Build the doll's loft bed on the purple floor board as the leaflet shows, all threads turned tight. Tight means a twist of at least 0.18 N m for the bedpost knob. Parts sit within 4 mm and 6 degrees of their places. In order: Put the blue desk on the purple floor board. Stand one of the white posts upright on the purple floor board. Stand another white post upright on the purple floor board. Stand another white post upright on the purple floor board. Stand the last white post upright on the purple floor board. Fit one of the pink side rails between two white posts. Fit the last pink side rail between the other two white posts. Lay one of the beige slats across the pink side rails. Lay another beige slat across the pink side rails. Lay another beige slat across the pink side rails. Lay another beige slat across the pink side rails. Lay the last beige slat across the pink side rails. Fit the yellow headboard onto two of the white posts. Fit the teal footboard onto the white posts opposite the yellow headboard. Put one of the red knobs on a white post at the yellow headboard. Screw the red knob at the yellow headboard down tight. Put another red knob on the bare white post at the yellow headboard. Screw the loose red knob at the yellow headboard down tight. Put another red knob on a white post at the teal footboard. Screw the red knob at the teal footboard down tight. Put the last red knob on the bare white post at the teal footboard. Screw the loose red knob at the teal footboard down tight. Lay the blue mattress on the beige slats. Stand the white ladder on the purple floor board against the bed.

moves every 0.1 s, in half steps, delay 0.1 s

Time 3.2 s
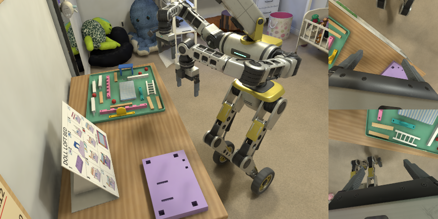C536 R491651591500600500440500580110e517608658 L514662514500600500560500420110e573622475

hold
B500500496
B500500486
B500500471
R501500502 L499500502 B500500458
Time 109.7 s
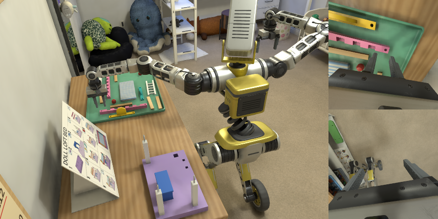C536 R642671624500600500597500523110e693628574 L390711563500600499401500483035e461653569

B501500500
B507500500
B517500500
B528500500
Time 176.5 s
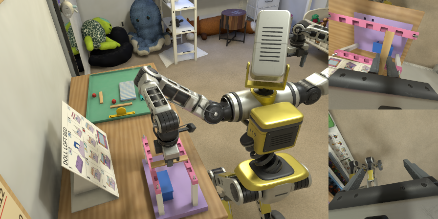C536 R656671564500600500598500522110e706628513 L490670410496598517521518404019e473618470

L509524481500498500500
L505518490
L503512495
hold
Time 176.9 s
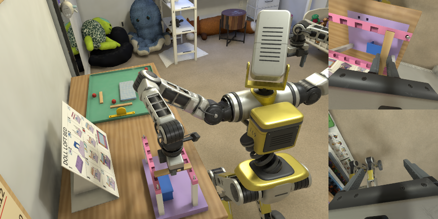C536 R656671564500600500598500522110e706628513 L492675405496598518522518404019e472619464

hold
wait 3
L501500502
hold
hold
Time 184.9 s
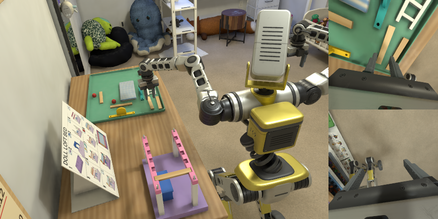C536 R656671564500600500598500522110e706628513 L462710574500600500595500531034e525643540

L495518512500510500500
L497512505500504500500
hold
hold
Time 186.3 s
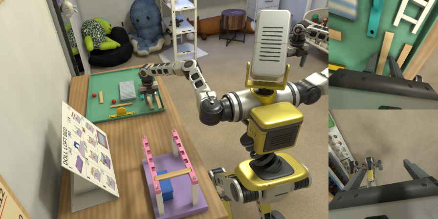C536 R656671564500600500598500522110e706628513 L461720577500600500597500524034e521650540

hold
hold
L500500500500500500466
hold
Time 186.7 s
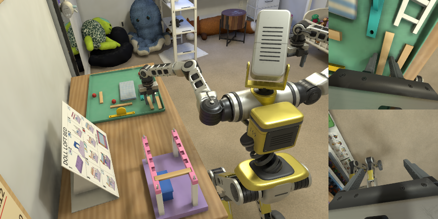C536 R656671564500600500598500522110e706628513 L461721577500600500597500524034e521650540

hold
hold
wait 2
L500478500
L501456498500498500500
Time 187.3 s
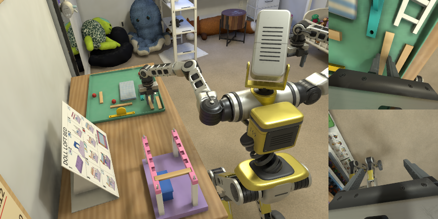C536 R656671564500600500598500522110e706628513 L461721577500600500597500524019e521650540

L503444482502486499500
L506444463502468499500
L510452441502450499500
L513462423502438499500
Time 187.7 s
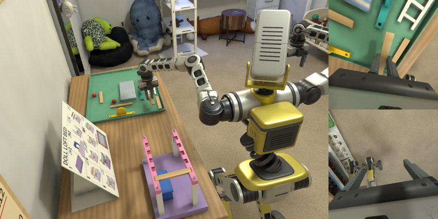C536 R656671564500600500598500522110e706628513 L462709571499600502591500541019e525643540

L515468416502432499500e543466491
L515468416502430499500e538466489
L515470416501430498500
L515470416501430498500
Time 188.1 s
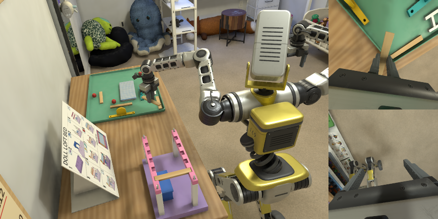C536 R656671564500600500598500522110e706628513 L465702553499600504559498580019e535635538

L513470417501430498500
L513468417501430498500
L514468414501428496500
L515470416503430495500
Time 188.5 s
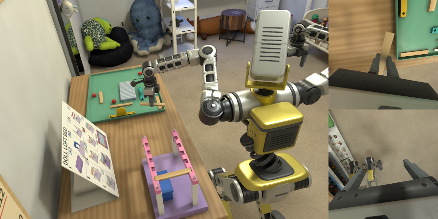C536 R656671564500600500598500522110e706628513 L468696537498600505516495599019e540631536

L515470416503430497500
L513470417503430495500e499478490
L511470417503430495500e491478490
L507470419503430495500e483482492
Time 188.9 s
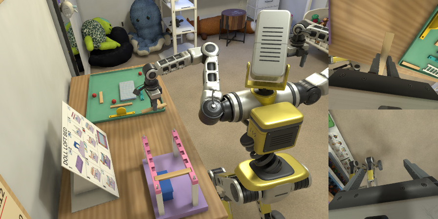C536 R656671564500600500598500522110e706628513 L471689518498600507463493593019e542627534

L496468424503432495500e469484493
L485468429502432493500e454482493
L480470427502432493500e445482489
L481470420503432495500e440482486
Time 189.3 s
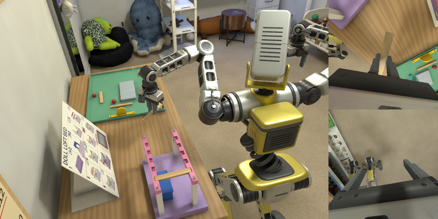C536 R656671564500600500598500522110e706628513 L471682501498600509421493560019e535622532

L487470414503430495500e436482481
L492470410504430493500e434480476
L500474406504432493500e433480470
L509478402502432493500e432482466
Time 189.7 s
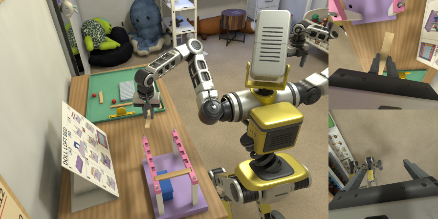C536 R656671564500600500598500522110e706628513 L468675483497599511401496511019e521618527

L519486401504432493500e432484462
L528494404504432493500e435486457
L535498406503430491500
L539496411503432491500
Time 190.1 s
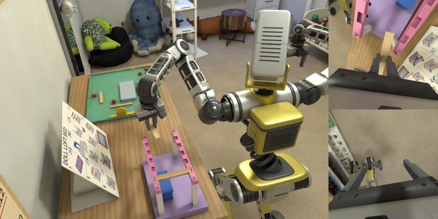C536 R656671564500600500598500522110e706628513 L473671458497599513412503453019e506614518

L540498417503432491500
L542502423503432491500
L541504427503432491500
L538504430503432489500e447502432
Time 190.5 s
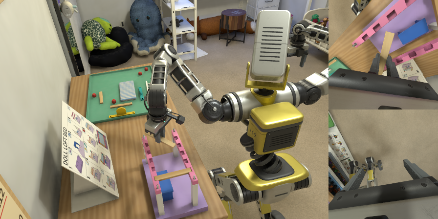C536 R656671564500600500598500522110e706628513 L481671442496599515443510419019e492613506

L528504425503432489500
L519504422503434489500
L513506430503442491500
L508506443504452493500
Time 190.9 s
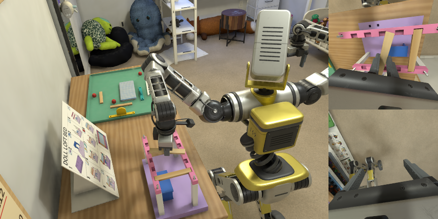C536 R656671564500600500598500522110e706628513 L488672424496599516498516401019e480614489

L507510460503466495500
L505514474501478498500
L502514485499488498500
L500510494
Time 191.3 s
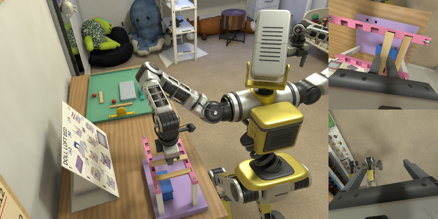C536 R656671564500600500598500522110e706628513 L489675416496598517522518404019e474617477

L500506500
L500502500500500500500
hold
hold
hold
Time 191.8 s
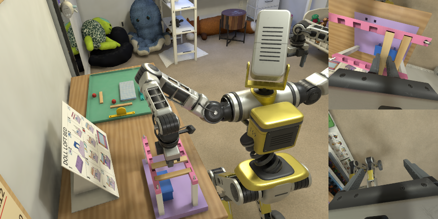C536 R656671564500600500598500522110e706628513 L489676415496598517522517404019e473618476

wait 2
L500506500
L501512502500498500500
L500512500
L499508498
L499506498
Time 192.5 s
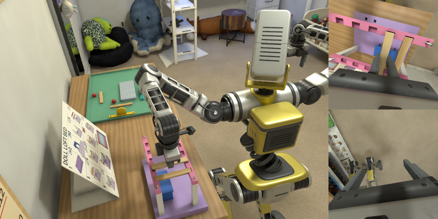C536 R656671564500600500598500522110e706628513 L489677416496598517523518404019e473619476

L501504498
L501504498496500499500
L500504500491500498500
L499506502480500495500
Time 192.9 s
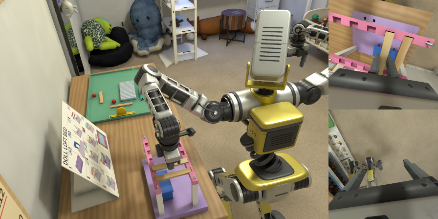C536 R656671564500600500598500522110e706628513 L489679415496599516523516404019e473619476

L501506502473500493500
L500504500482500495500
hold
L500500500
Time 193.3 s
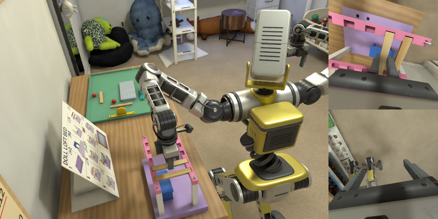C536 R656671564500600500598500522110e706628513 L489680415500600501524501403019e473622485

hold
hold
L500502500498500501500
L500506500
